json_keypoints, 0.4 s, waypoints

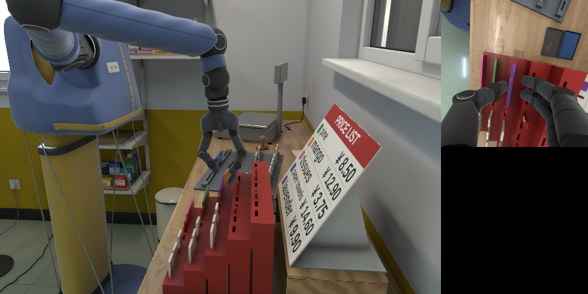R 704 -417 198, 7 2 -100, 96 26 8, 26, tips 0 -25 177, 15 23 178, -15 23 178. Base. Camera 950 -1421 586, -23 92 -30, 97 24 -1
{"arm": {"points": [695.4, -419.8, 317.3, 682.1, -423.3, 195.9, 726.2, -411.2, 199.4], "thumb": [0.0, -25.0, 176.6], "index": [15.2, 23.4, 177.5], "middle": [-15.2, 23.5, 178.1]}, "base": [0.0, 0.0, 0.000]}

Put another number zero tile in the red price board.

{"arm": {"points": [712.6, -343.8, 327.5, 701.2, -353.3, 206.2, 736.4, -323.4, 209.4], "thumb": [0.0, -25.7, 176.5], "index": [15.2, 23.4, 177.3], "middle": [-15.2, 23.8, 178.0]}, "base": [0.0, 0.1, 0.000]}
